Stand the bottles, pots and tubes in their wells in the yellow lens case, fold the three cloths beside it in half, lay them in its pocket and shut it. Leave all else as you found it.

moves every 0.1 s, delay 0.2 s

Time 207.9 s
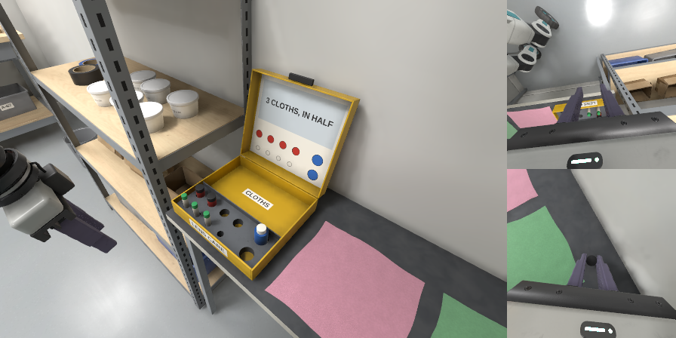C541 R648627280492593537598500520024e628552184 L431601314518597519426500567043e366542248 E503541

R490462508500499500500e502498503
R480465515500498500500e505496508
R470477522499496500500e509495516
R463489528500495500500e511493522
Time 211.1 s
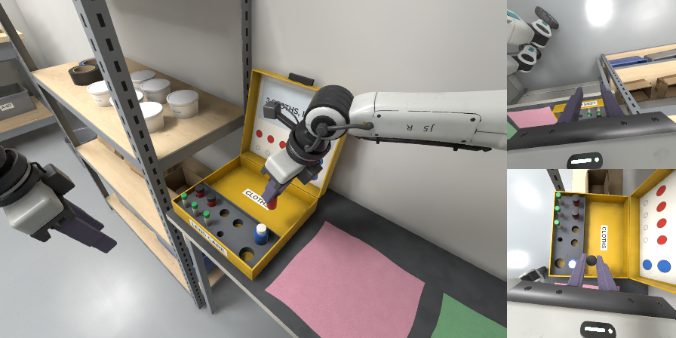C541 R505607348474593526572500570024e584531294 L431601314517597519426500567043e366542248 E503541

R455509511501496501500e457509508
R461518510501496500500e460516505
R476525507501497500500
R492528503
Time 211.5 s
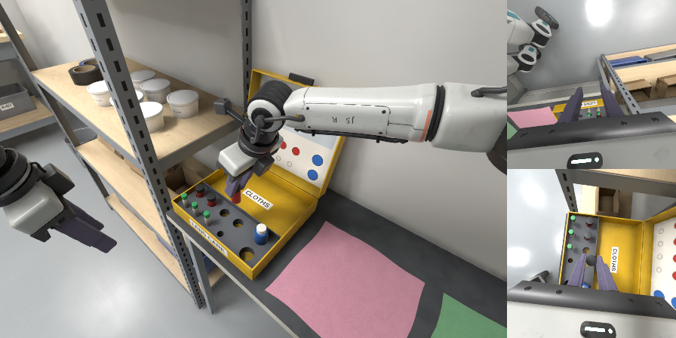C541 R484610353473593525567500574024e564535298 L431601314517597519426500567043e366542248 E503541

R500522501
R502515501
R501507500
hold
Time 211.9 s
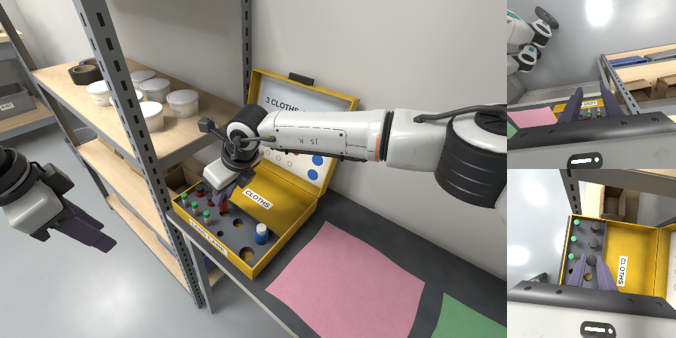C541 R480620354472593525566500575024e560541298 L431600314518597519426500567043e366542248 E503541

hold
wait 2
R501501500
hold
R501503500
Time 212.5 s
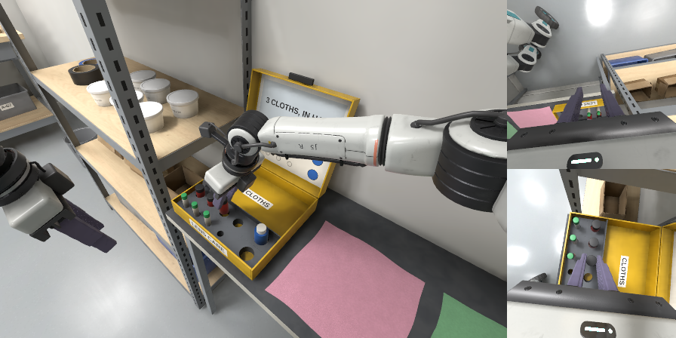C541 R480621354472593525566500575024e561541298 L431600314518597519426500567043e366542248 E503541

R501504500
R500504500
R500504500
R500504500
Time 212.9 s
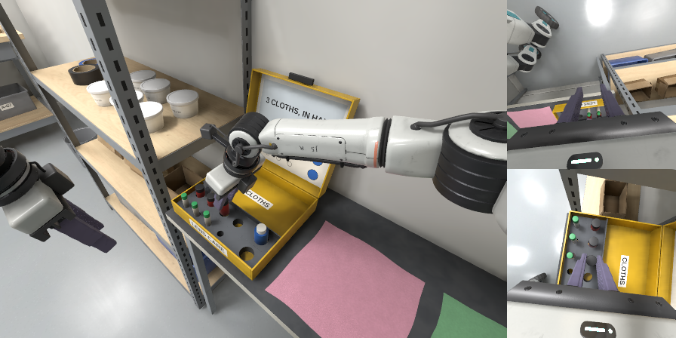C541 R481622354472593525566500575024e561542298 L431600314518597519426500567043e366542248 E503541

R500505500
R500506500
R500506500
R500506500
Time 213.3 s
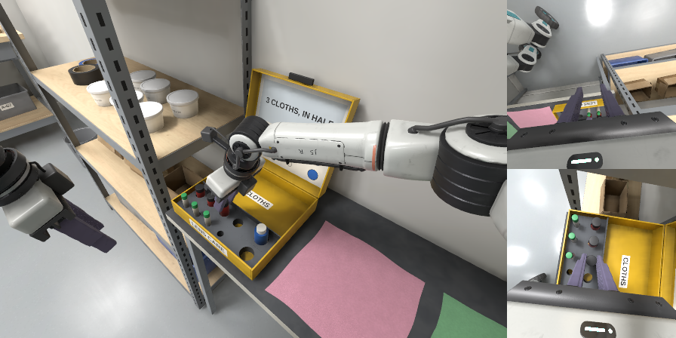C541 R480624354472593525566500575024e560543298 L431600314518597519426500567043e366542248 E503541

R500505500
R500505500
R500504500
R500503500
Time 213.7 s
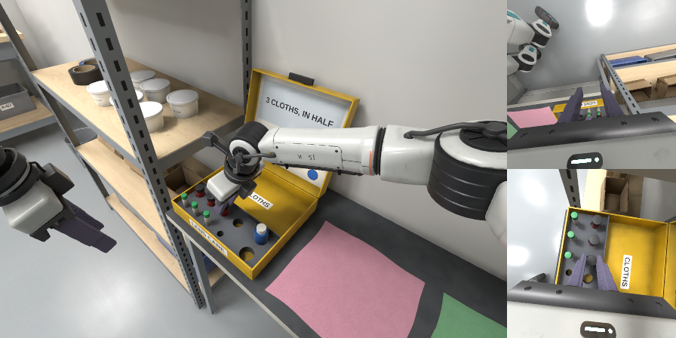C541 R481627354472593525566500575024e560544298 L431600314518597519426500567043e366542248 E503541

hold
hold
R500500500500500500510
R500500500500500500506
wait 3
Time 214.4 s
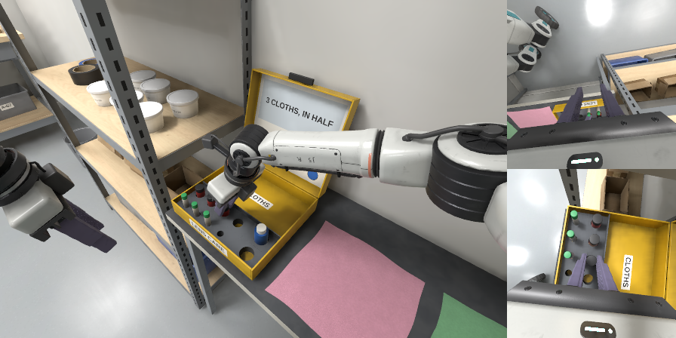C541 R481628354472593525566500575024e560545298 L431600314518597519426500567043e366542248 E503541

hold
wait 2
R500493500
R501484500
R504474500
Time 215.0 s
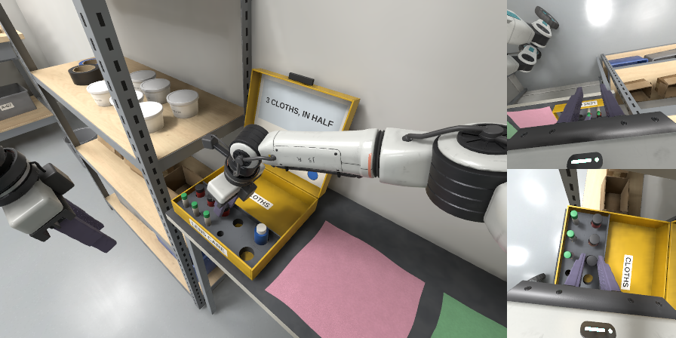C541 R480627354472593525566500575030e560544298 L431600314518597519426500567043e366542248 E503541

R509470497499501500500
R524475494499503500500
R540486490500504500500
R547494489500504500500
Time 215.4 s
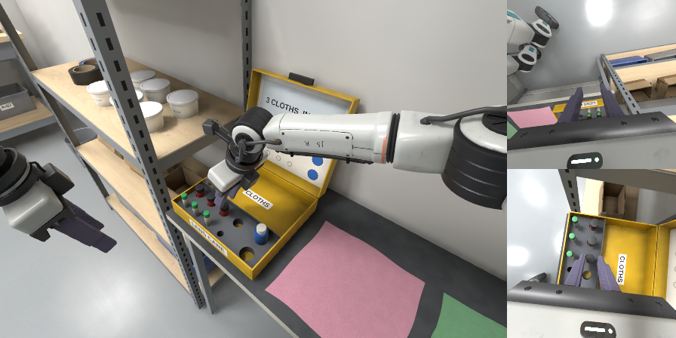C541 R484616353472593525567500574030e568537297 L432600314518597519426500567043e366542248 E503541

R548498488499504500500
R548499488499505500500
R549499488499505500500e542492483
R549499488499504500500
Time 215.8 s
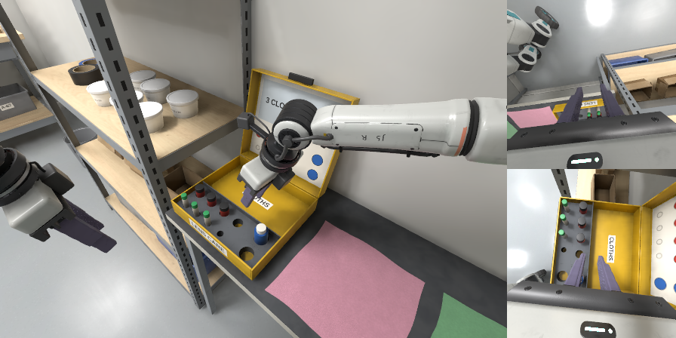C541 R507613347474593528573500569030e588533292 L431600314518596519426500567043e366542248 E503541

R548499488500504500500
R549500487500505499500
R549499488499505499500
R548499488499504500500
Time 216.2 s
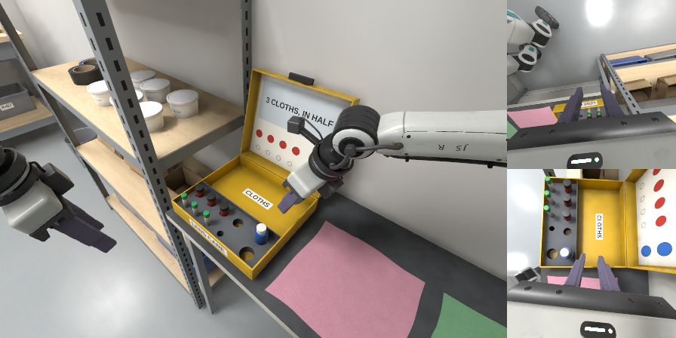C541 R526612343475592529577500564030e606531282 L431600314518597519426500567043e366542248 E503541

R548500487499504500500e532498469
R547499486499505499500
R546498485500505499500
R547499483500505499500
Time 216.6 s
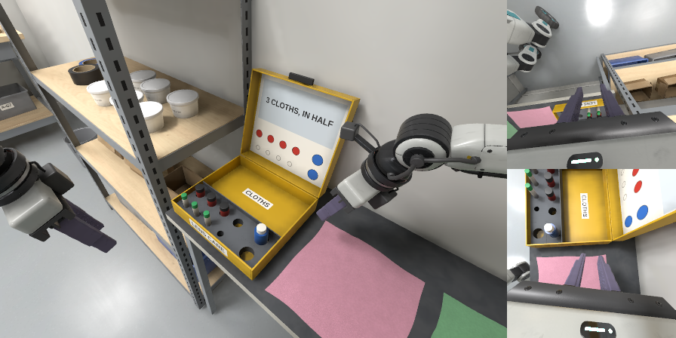C541 R550612336478593531582500558030e621531269 L431601314518597519426500567043e366542248 E503541

R547499482499505500500
R545499480499505500500
R544499478500505500503
R544499477500505499500
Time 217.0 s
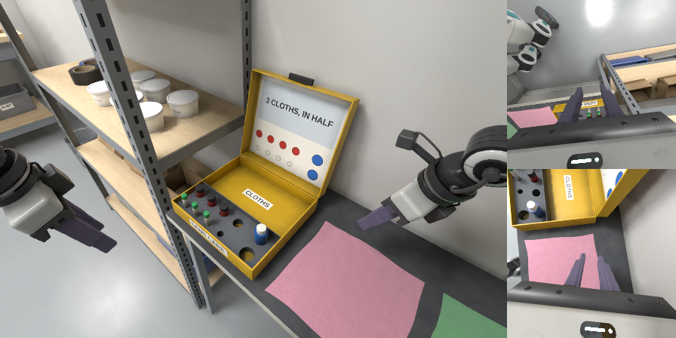C541 R568612329480593532585500552030e632534250 L431601314518597519426500567043e366542248 E503541

R544499476499505499500
R542499475499505500500
R542499474499505500500
R541498473500505500500
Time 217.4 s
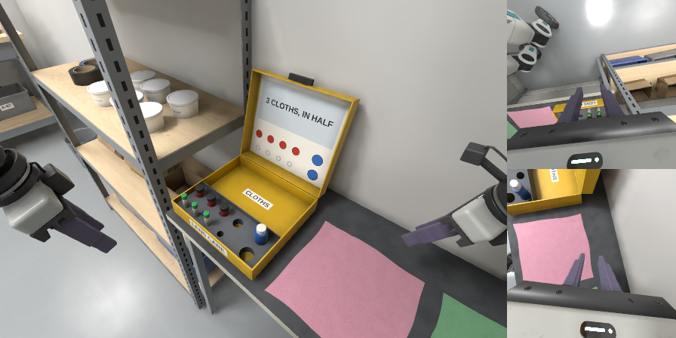C541 R588611319483593534589500545033e638538230 L431601314518597519426500567043e366542248 E503541

R541498472500505499500
R540499471499505499500e495515457
R540499471499505500500
R539499471500505500500
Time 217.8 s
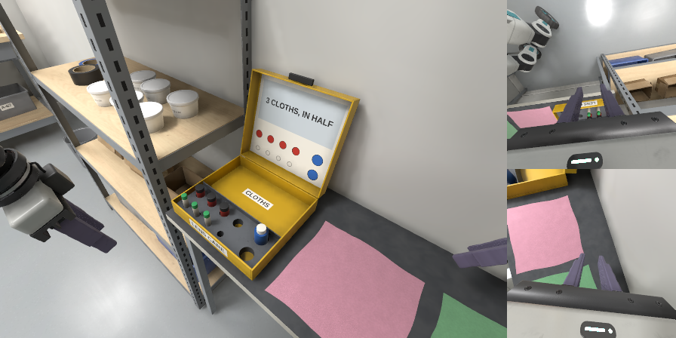C541 R606610307486593535592500539033e637544209 L431601314518597519426500567043e366542248 E503541

R539499469499506500500
R539498469499506500500
R539499469499505500500e487510469
R539499469500505499500e487509475
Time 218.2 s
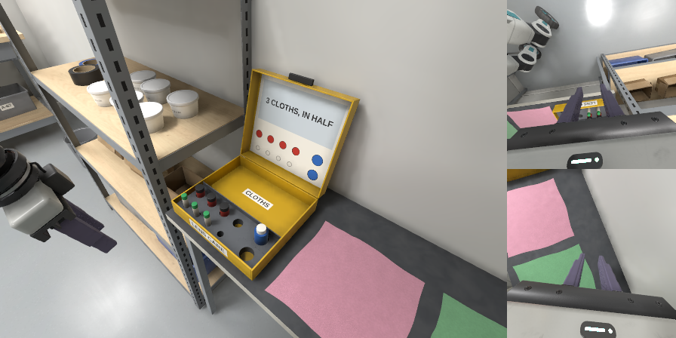C541 R624609293488593536595501531033e633549192 L431601314518597519426500567043e366542248 E503541

R538498469500505499500e487508477
R538499469499505500500e489506482
R539500469499505500500e490503484
R539502470500505499500e491503487
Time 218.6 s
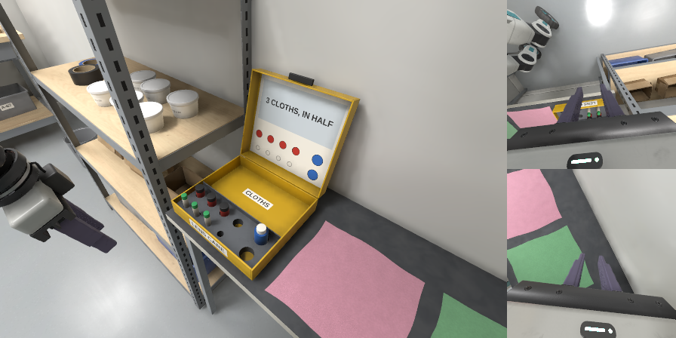C541 R641608279491593537597500523033e627553181 L431601314518597519426500567043e366542248 E503541

R537506472500505499500e492504489
R528514482499504500500e497503496
R517521493499502500500e500503501
R508519499
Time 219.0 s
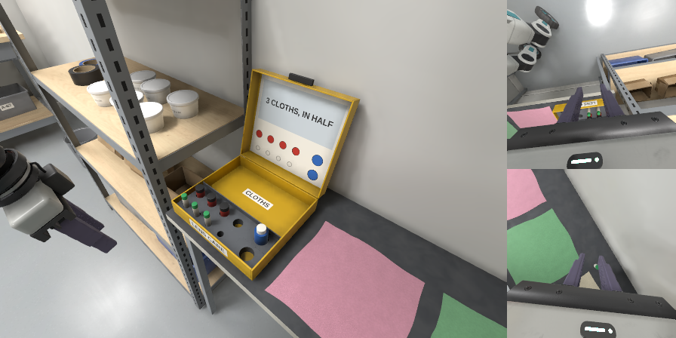C541 R657610267494593537599500516033e624554177 L431601314518597519426500567043e366542248 E503541

R504513501500501499500
R501507501
hold
R500500500
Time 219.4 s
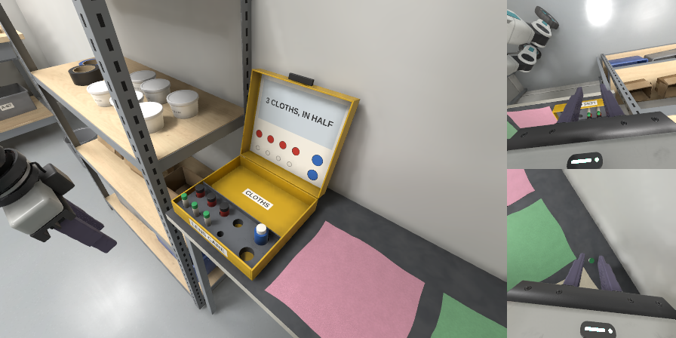C541 R661618266494593537599500515033e624555178 L431601314518597519426500567043e366542248 E503541

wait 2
R500503500
R500506500
R500511500
R500514500
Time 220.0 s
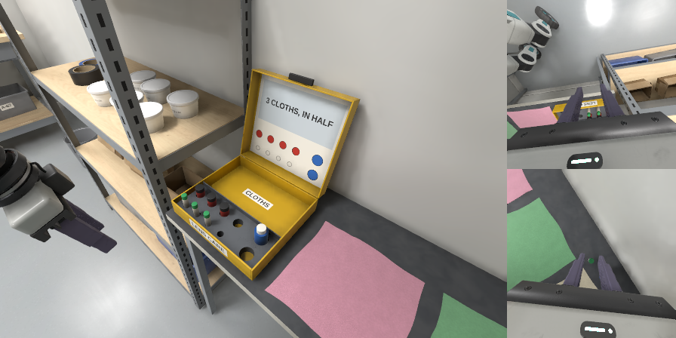C541 R661619266495593537599500515033e624555178 L431601314518597519426500567043e366542248 E503541

R501514500
R501513500
R500509500e499504500
R500506500e499505500
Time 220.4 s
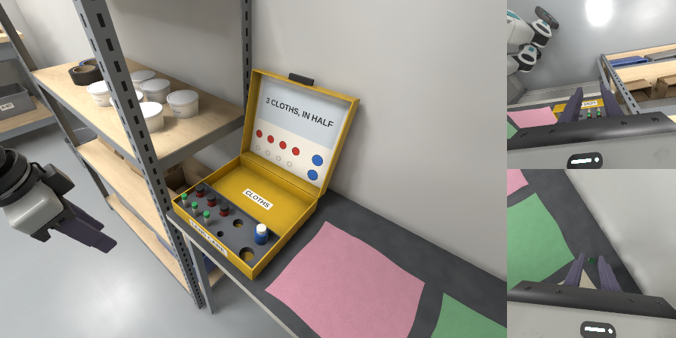C541 R661625266494593537599500515033e624555178 L431601314518597519426500567043e366542248 E503541

hold
hold
R500500500500500500496
hold
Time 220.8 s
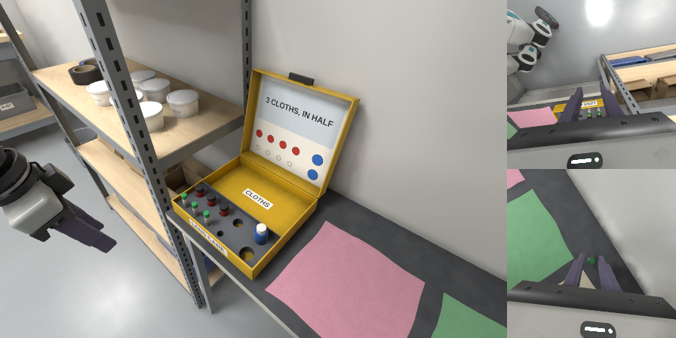C541 R661627266495593537599500515033e624556178 L431600314518597519426500567043e366542248 E503541

hold
hold
R500500500500500500496
hold
R500500500500500500496
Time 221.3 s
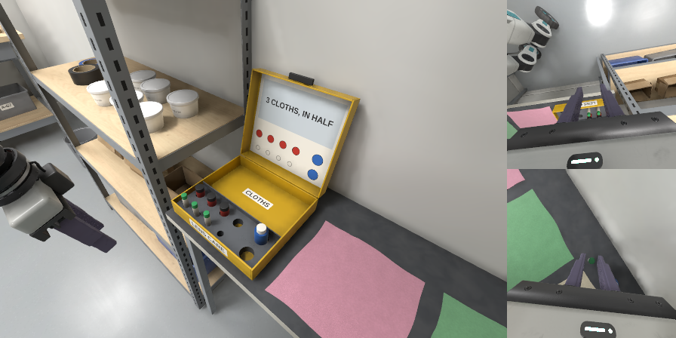C541 R661627266495593537599500515025e624556178 L431600314518597519426500567043e366542248 E503541

hold
R500499500500500500496
hold
R500500500500500500496
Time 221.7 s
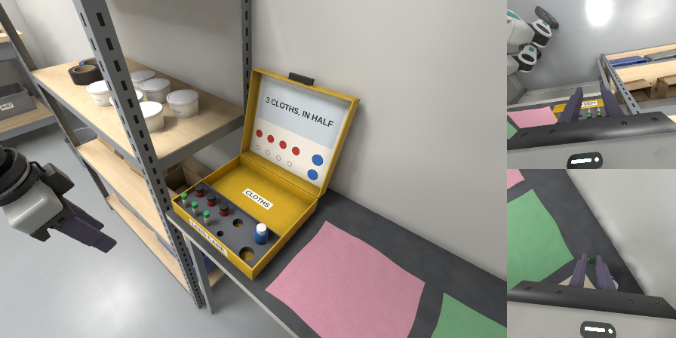C541 R661627266495593537599500515017e624556178 L431600314518597519426500567043e366542248 E503541

hold
R500501500500500500496
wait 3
R500493500
R500484500
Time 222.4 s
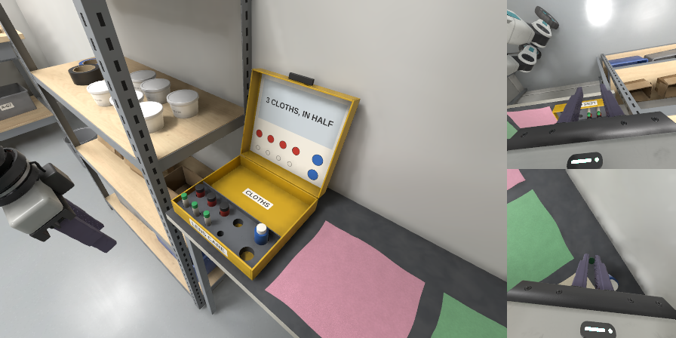C541 R661627266494593537599500515014e624556178 L431600314518597519426500567043e366542248 E503541

R500472500
R498463501e501495500
R489461508500498500500e503497504
R479465516500497500500
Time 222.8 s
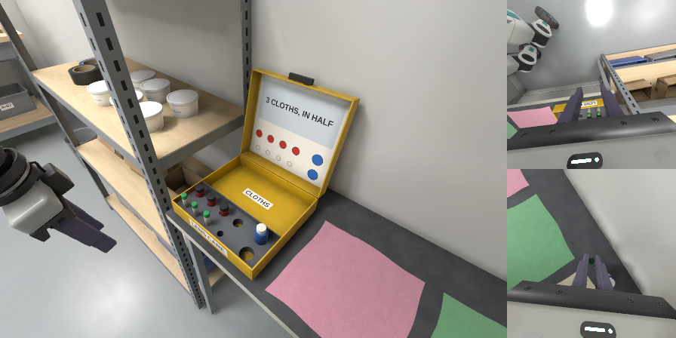C541 R661617266495593537599500515014e624554178 L431600314518597519426500567043e366542248 E503541

R470477524500496500500
R463490529500495501500
R459497532500494501500e510497516
R459499532500494500500e511497519
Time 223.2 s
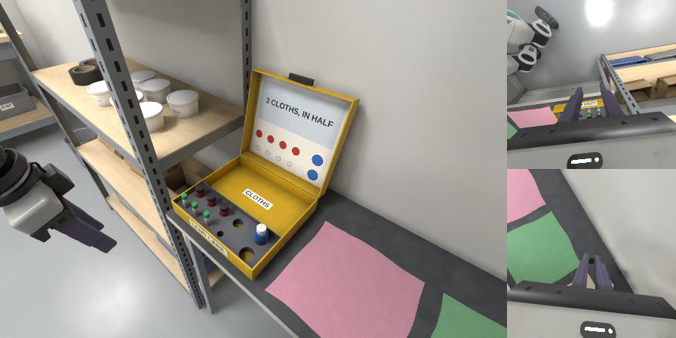C541 R648605276493593536598500520014e627552181 L431601314518597519426500567043e366542248 E503541

R459499532500494500500e512494522
R458500531500494501500e512493524
R459500532501494501500e512492528
R460500532501494500500
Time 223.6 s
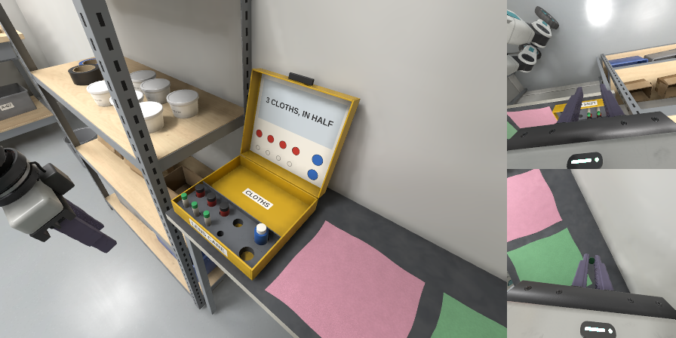C541 R632604288490593535596500528014e632549192 L431601314518597519426500567043e366542248 E503541

R459500532500494500500
R459500531500494501500
R458500531501495501500
R458500530501495500500
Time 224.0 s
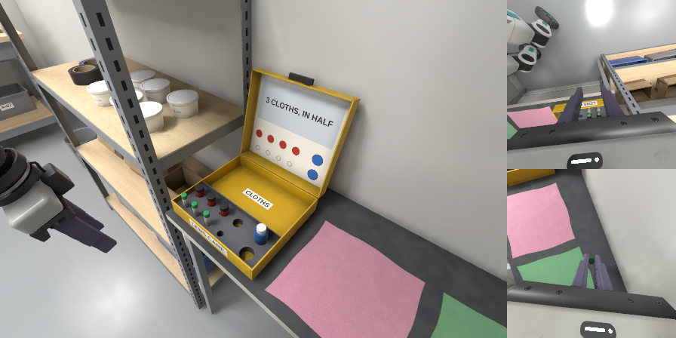C541 R614604302487593534593500537014e637543208 L431600314518597519426500567043e366542248 E503541

R457499528501494500500
R456499527501494500500
R455499524500494501500e494487545
R454499522500495501500e492486544
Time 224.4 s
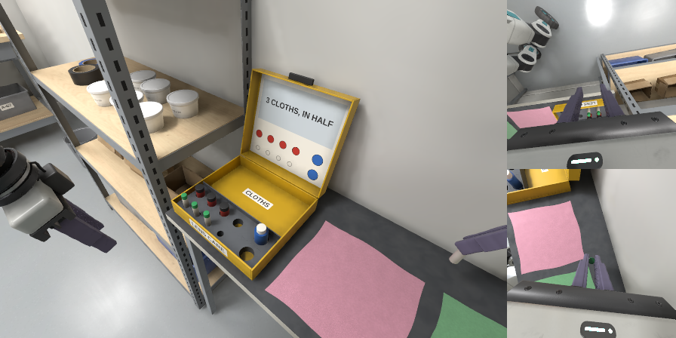C541 R595604315484593533590500545014e638538228 L431600314518597519426500567043e366542248 E503541

R452499520501495500500e489486543
R451500518501495500500e485490544
R451499516500495500500e483492542
R451499514500495501500e480491540
